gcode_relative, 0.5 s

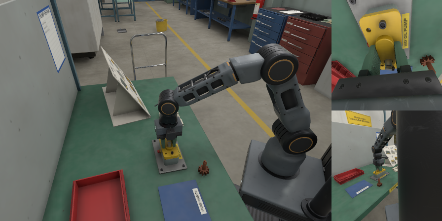R 482 192 71, 1 0 -100, -78 -62 0, 30. Base. Camera 241 696 633, 36 -72 -59, -90 -44 -1

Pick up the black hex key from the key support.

G91 G1 X0.0 Y0.0 Z0.0 A0.0 B0.0 C0.0 S45.9
